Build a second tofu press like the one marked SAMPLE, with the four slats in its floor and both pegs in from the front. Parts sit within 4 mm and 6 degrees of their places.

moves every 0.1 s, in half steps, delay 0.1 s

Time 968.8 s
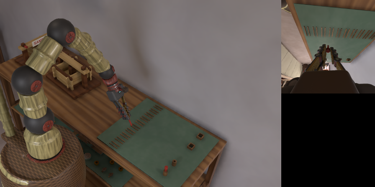C540 R495795555543587474553500585015e430651522

R416496569492474485500
R416496569492474485500
R416494569494476485500
R416496569494476485500
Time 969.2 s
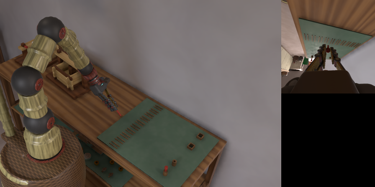C540 R476795571558578478536500593015e419654529

R416496569494476483500
R416496569496474482500
R414496569498474482500
R416494569498474482500
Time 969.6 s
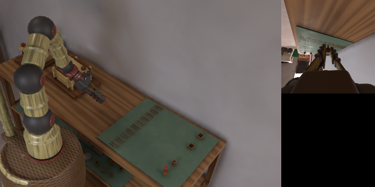C540 R458794587572568487517500598015e407658537

R416494569498476482500
R416496569500476482500
R416496569500474482500
R416494569500474482500
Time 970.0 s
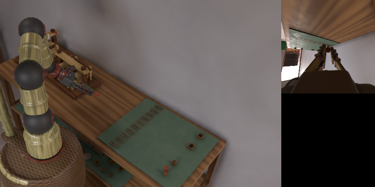C540 R439794602582557501499500600015e394664546

R416494571502474482500
R416494571504474481500
R416494569506474481500
R416494569506474481500
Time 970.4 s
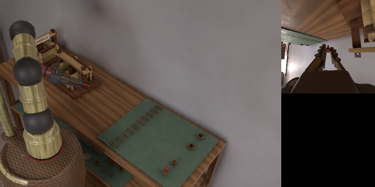C540 R421793618588545517481501598015e381672552

R416494569506472481500
R414494571506472481500
R416492571508474483500
R416492569510474483500
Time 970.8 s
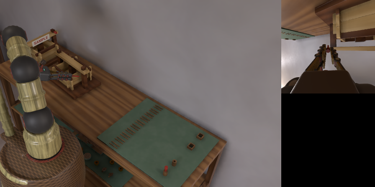C540 R402792634588531536462501593015e369681557

R416492569510472483500
R416494571510472483500
R416494571512474482500
R416494571512474484500
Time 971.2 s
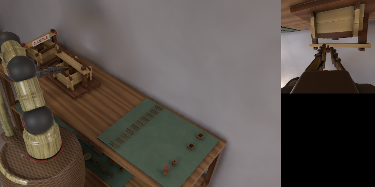C540 R383791649583517553446501584015e359692560

R416492571512472484500
R422490572512472484500
R432492571512476486500
R455494560507484493500
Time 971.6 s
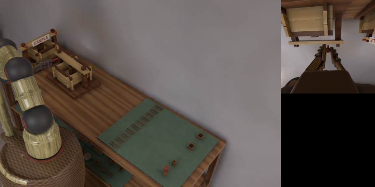C540 R365790665573503569431501573015e351703564

R480494547
R497494527
R503494508
Re502522498
